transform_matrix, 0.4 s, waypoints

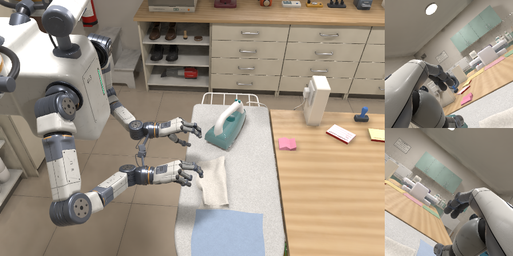R 426 -124 1018, 79 6 -60, 60 6 80, 52, tips 14 13 124, 24 81 125, 6 81 125, -10 40 66, -21 39 60. L 405 72 1018, 78 7 -62, -61 -6 -79, 52, tips 14 -14 124, 24 -80 126, 6 -81 125, -10 -40 66, -21 -39 59. Camera 507 -838 1875, -9 75 -66, 100 10 -2
right matrix: -0.082 0.601 0.795 0.426 0.997 0.056 0.060 -0.124 -0.008 0.797 -0.604 1.018; gripper: 0.052; thumb: 0.014 0.013 0.124; index: 0.024 0.081 0.125; middle: 0.006 0.081 0.125; ring: -0.010 0.040 0.066; little: -0.021 0.039 0.060
left matrix: 0.093 -0.614 0.784 0.405 -0.996 -0.064 0.068 0.072 0.008 -0.786 -0.618 1.018; gripper: 0.052; thumb: 0.014 -0.014 0.124; index: 0.024 -0.080 0.126; middle: 0.006 -0.081 0.125; ring: -0.010 -0.040 0.066; little: -0.021 -0.039 0.059

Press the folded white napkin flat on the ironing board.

right matrix: -0.082 0.709 0.700 0.492 0.997 0.062 0.054 -0.118 -0.005 0.702 -0.712 0.975; gripper: 0.056; thumb: 0.015 0.011 0.124; index: 0.024 0.082 0.125; middle: 0.006 0.083 0.125; ring: -0.010 0.040 0.065; little: -0.021 0.039 0.059
left matrix: 0.097 -0.724 0.683 0.463 -0.995 -0.081 0.054 0.066 0.016 -0.685 -0.729 0.974; gripper: 0.055; thumb: 0.015 -0.011 0.124; index: 0.024 -0.082 0.126; middle: 0.006 -0.082 0.125
